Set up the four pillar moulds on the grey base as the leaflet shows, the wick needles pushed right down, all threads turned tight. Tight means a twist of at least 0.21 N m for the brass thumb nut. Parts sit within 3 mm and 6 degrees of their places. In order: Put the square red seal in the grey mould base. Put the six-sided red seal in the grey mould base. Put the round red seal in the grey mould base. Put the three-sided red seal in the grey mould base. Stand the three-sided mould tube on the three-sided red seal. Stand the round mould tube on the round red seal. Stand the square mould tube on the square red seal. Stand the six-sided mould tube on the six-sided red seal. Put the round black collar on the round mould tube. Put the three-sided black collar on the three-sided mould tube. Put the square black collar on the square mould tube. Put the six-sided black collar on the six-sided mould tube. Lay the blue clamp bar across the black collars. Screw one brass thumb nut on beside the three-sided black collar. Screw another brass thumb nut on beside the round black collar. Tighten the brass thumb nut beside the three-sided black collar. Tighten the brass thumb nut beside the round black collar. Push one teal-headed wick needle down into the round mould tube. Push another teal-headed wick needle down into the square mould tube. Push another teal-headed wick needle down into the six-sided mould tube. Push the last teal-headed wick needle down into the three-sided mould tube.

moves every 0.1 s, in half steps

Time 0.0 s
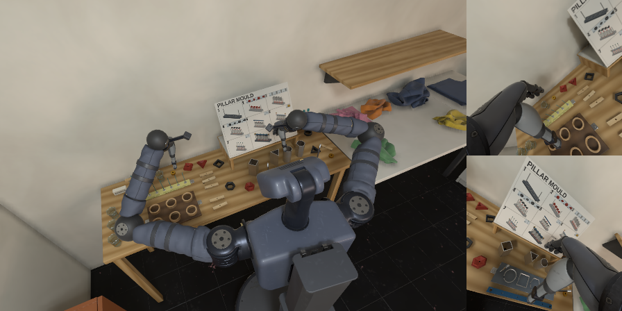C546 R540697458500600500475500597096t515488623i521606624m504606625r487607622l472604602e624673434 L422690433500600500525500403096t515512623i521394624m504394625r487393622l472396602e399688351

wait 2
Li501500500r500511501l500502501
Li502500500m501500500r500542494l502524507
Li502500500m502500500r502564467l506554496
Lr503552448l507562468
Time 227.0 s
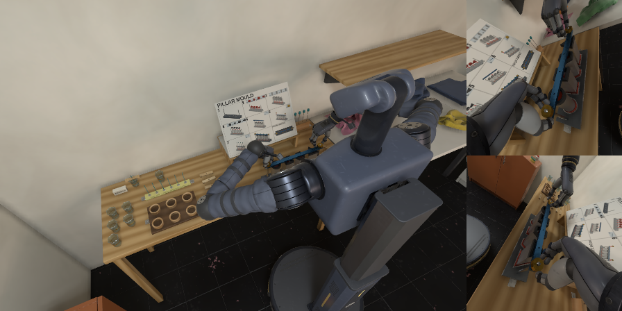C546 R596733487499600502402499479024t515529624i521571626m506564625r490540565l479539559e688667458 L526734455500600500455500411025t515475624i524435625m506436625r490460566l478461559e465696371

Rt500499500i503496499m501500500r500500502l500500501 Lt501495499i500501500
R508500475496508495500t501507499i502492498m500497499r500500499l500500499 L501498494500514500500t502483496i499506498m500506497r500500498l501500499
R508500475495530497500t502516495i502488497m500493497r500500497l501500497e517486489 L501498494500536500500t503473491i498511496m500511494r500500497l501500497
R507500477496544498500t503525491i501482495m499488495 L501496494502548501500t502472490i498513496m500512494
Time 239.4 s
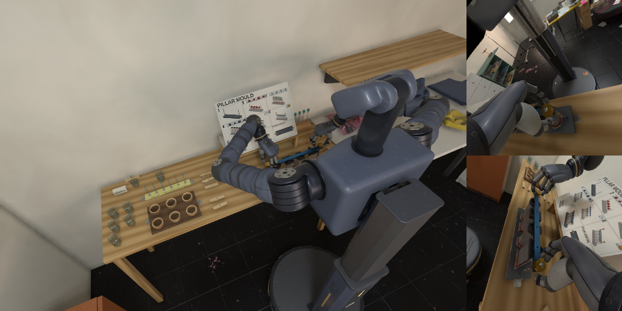C546 R597734486500600501400500499035t515523624i522574626m506571625r490541566l478539560e690663457 L526734455500600500431500572031t516476624i524431625m507430625r490460566l478461559e478685406

R499498484497448501500i502495500
Ri504494500
Ri504494499
Ri505494499
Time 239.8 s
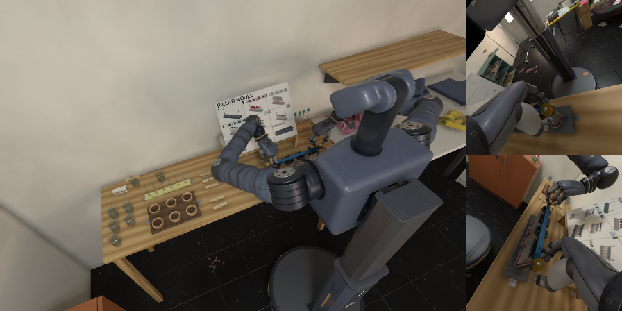C546 R596734487499600502402499479035t515523624i520573626m506571625r490541566l478539560e687664459 L526734456500600499431501572031t516476624i524430625m507430625r490460566l478461559e478685406

hold
hold
Rt500505500i504492499m500494500
Ri503493499
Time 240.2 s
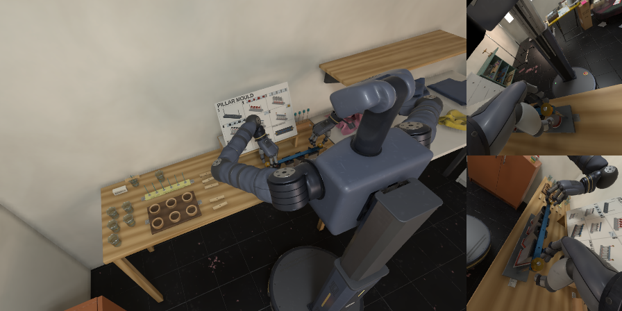C546 R596734487499600502402499479033t515523624i521573626m506570626r490541566l478539560e687664459 L526734456500600499431501572031t516476624i524430625m507430625r490460566l478461559e478685406

Rt500505500m500494500
Rt500505500i503492499
Rm500498500
R507500477495498497500t500499500
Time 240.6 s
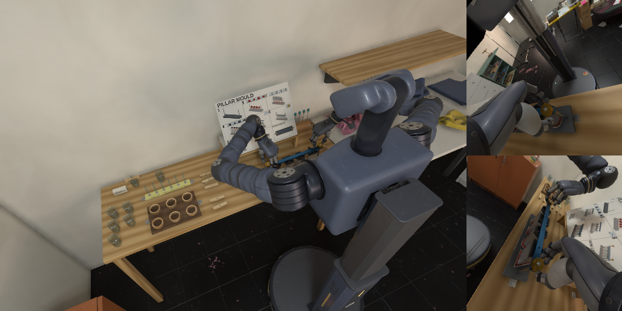C546 R596734487499600502402499479025t515529625i521572626m506564626r490541566l478539560e687664459 L526734456500600499431501572031t516476624i524430625m507430625r490460566l478461559e478685406

R506500476495514497500t500499500
R506502476497534496500i503491499
R507502479497546496500t500501500i503493499m500499500
R506502480496548498500t501507499m500497499l500500499e518486487
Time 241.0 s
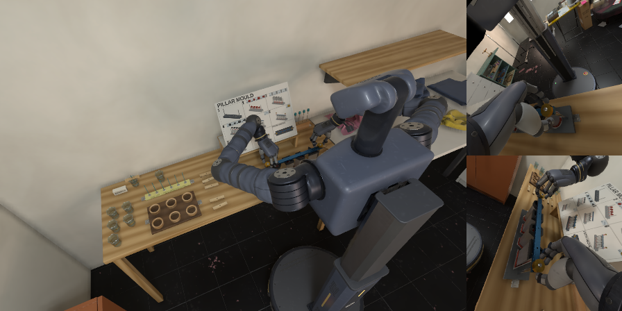C546 R596733486500600502400500502026t513526625i522572627m506563626r490541566l478539560e690663457 L526734455500600500431500572031t516476624i524430625m507430625r490460566l478461559e478685406

R504502484496548500500t503513497i501491498m500494498r500500497l501500497
R502502488498550499500t503517495i500488497m500493497
R499502488498550499500t504512497i500491497m500496498r500500497
R497500487498550499500t505507498i500496498r500500497l501500497
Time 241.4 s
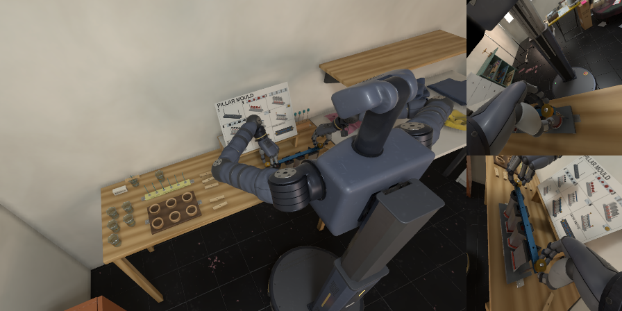C546 R597734485500600500408500539019t509530624i523567625m507562625r490540563l479539557e693663454 L526733455500600500431500572031t516476624i524430625m507430625r490460566l478461559e478685406

R497500489500552500500t508507499i500498500m499495498
R496498491500552500500t509510498i499498500m499492497r500500497
R494498490499552502500t511512497i499496499m499492497r500500497l500500498
R491498491499552502500l500500498
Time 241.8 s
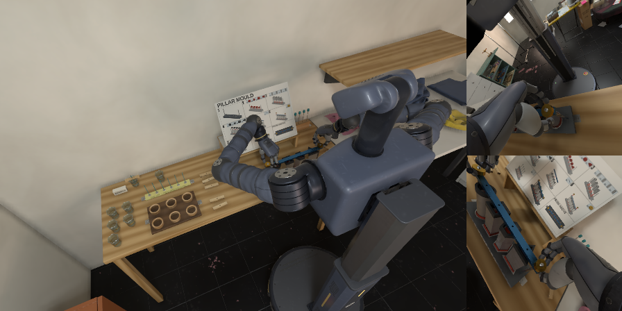C546 R597734485501600500429501570016t507532623i524566625m506560624r490540560l479539554e692666454 L526733455500600500431500572031t516476624i524430625m507430625r490460566l478461559e478685406

R491496491502552501500t513508498i499497499m500496498r500501497
R489496490502552501500t513506499m500498499l500501499
R488496489501552503500l500501499e464524522
R487496491499552502500r499501499e460526525
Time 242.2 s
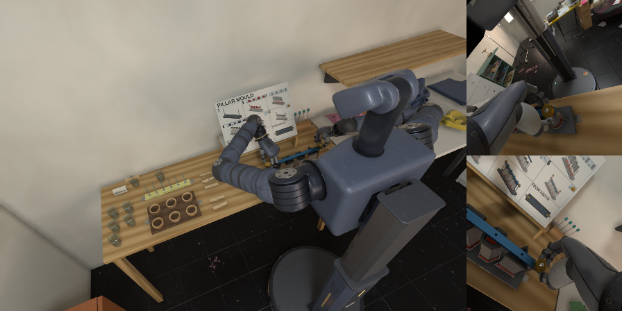C546 R598734484500600500460500592017t509532623i523566625m506560624r491541557l479540552e687671457 L527733455500600500431500572031t516476624i524430625m507430625r490460566l478461559e478685406

R488496494500552500500t512509498l500501499
R487496495502552501500m500496498r499501499
R487496495502552501500r500501499l500501499
R488496498502550501500
